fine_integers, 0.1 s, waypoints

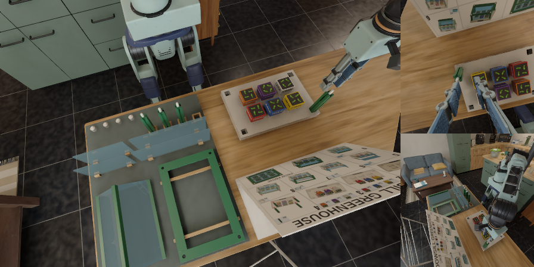R 534 429 205, 0 0 -100, 0 -100 0, 32. Base. Camera 749 -22 673, -37 7 -93, 30 95 -4
53400,42917,20455,31382,58,12,3239,0,0,0

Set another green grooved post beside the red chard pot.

51696,35989,22442,31417,0,1,3239,-3,10,-4
